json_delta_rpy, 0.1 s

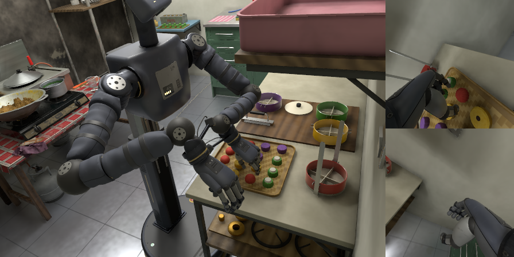R 539 -295 245, 0 0 -100, 100 0 0, 47, tips 15 16 124, 21 78 125, 4 79 125, -12 79 122, -28 81 109. L 448 14 60, 4 24 -97, -99 15 0, 30, tips 15 -16 124, 15 -78 125, 6 -43 74, -10 -40 66, -22 -39 60. Base. Camera 858 -731 833, -56 62 -55, 79 60 -14

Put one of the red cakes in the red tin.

{"right": {"grip": 0.50}, "left": {"position": {"x": 1.6, "y": 0.0, "z": -9.3}, "rotation": {"roll": -0.1, "pitch": 0.5, "yaw": 0.4}}}
